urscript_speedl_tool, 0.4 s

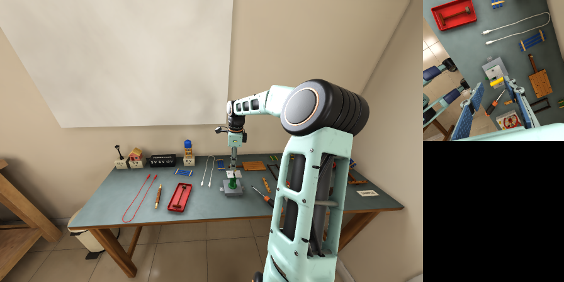R 111 459 558, 3 100 0, 15 -1 99, 55. Base. Camera 666, 0 51 86, 100 0 0

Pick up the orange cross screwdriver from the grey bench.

speedl(in_tool([-0.110, -0.038, 0.033, 0.18, -0.26, 1.83]), a=5)
rq_move(153)
set_base([0.000, 0.000, 0.000])
